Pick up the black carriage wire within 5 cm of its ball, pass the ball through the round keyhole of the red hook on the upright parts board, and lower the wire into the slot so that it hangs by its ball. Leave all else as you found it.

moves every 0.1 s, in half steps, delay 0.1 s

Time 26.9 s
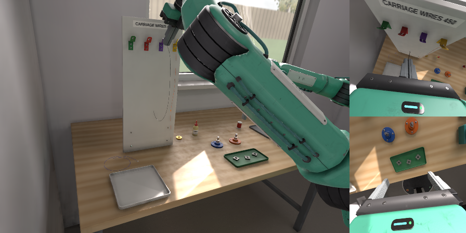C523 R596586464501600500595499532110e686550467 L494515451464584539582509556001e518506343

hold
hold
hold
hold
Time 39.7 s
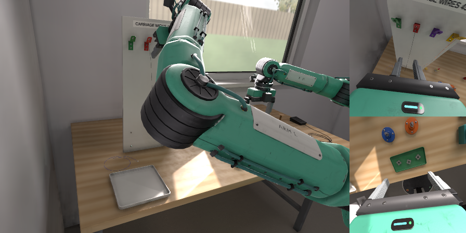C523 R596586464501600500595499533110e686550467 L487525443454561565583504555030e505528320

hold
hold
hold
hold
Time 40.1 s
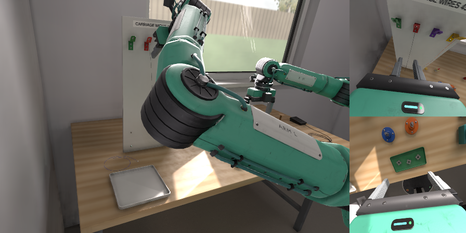C523 R596586464501600500595499533110e686550467 L487525443454561565583504555030e505528320

hold
hold
hold
hold
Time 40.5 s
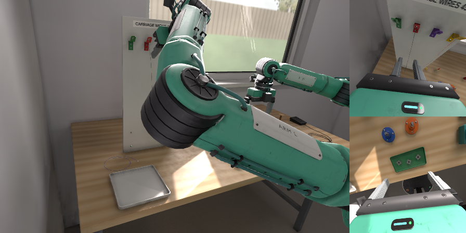C523 R596586464501600500595499533110e686550467 L487525443454561565583504555030e505528320

done
